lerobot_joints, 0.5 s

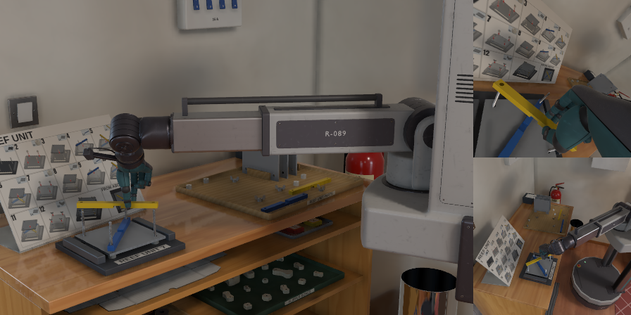R joints -30 90 173 -39 -90 93, 689 229 126, 4 -3 -100, 46 -89 4, 11, tips 15 34 121, 23 60 122, 6 59 123, -8 28 69, -16 29 61. Torso joints 684. Base. Camera -214 1448 627, 43 -86 -25, -90 -45 -1
{"j1.pos": -29.8, "j2.pos": 89.8, "j3.pos": 173.2, "j4.pos": -39.4, "j5.pos": -90.3, "j6.pos": 92.9, "grip.pos": 11, "thumb_x.pos": 15.3, "thumb_y.pos": 34.1, "thumb_z.pos": 121.5, "index_x.pos": 22.8, "index_y.pos": 59.9, "index_z.pos": 122.4, "middle_x.pos": 5.8, "middle_y.pos": 59.4, "middle_z.pos": 122.8, "ring_x.pos": -7.6, "ring_y.pos": 28.0, "ring_z.pos": 69.1, "little_x.pos": -16.2, "little_y.pos": 29.1, "little_z.pos": 61.4, "t1.pos": 683.6, "forward.pos": 0.0, "left.pos": 0.0, "turn_left.pos": 0.0}

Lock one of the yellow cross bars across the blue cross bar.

{"j1.pos": -29.8, "j2.pos": 88.7, "j3.pos": 174.0, "j4.pos": -39.6, "j5.pos": -89.7, "j6.pos": 93.7, "grip.pos": 0, "thumb_x.pos": 17.3, "thumb_y.pos": 55.2, "thumb_z.pos": 112.4, "index_x.pos": 21.8, "index_y.pos": 50.1, "index_z.pos": 119.5, "middle_x.pos": 5.4, "middle_y.pos": 48.5, "middle_z.pos": 117.9, "ring_x.pos": -8.0, "ring_y.pos": 28.0, "ring_z.pos": 66.5, "little_x.pos": -15.3, "little_y.pos": 29.4, "little_z.pos": 63.6, "t1.pos": 683.6, "forward.pos": 0.0, "left.pos": 0.0, "turn_left.pos": 0.0}
